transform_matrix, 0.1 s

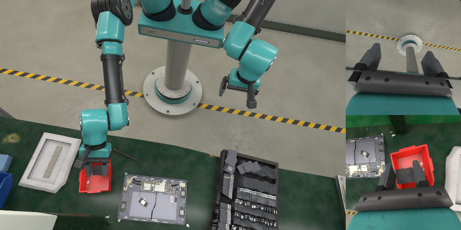R 956 -189 109, 67 11 -73, 16 -99 0, 41. L 621 249 252, 0 0 -100, 0 -100 0, 94. Camera 1073 35 874, -45 0 -89, -16 98 8
right matrix: 0.722 0.161 0.673 0.956 0.119 -0.987 0.109 -0.189 0.682 0.001 -0.731 0.109; gripper: 0.041
left matrix: 1.000 0.000 0.000 0.621 0.000 -1.000 -0.001 0.249 0.000 0.001 -1.000 0.252; gripper: 0.094

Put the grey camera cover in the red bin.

right matrix: 0.715 0.172 0.678 0.955 0.124 -0.985 0.119 -0.206 0.688 -0.001 -0.726 0.074; gripper: 0.035
left matrix: 1.000 0.000 0.000 0.621 0.000 -1.000 0.000 0.249 0.000 0.000 -1.000 0.252
